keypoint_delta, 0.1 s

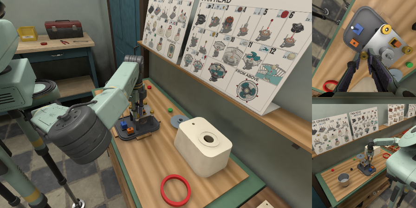R -78 477 586, 0 100 0, 41 0 91, 20. Base. Camera 615, 2 58 81, 100 -3 0

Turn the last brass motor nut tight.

R500500501488500516511500483 B500500500
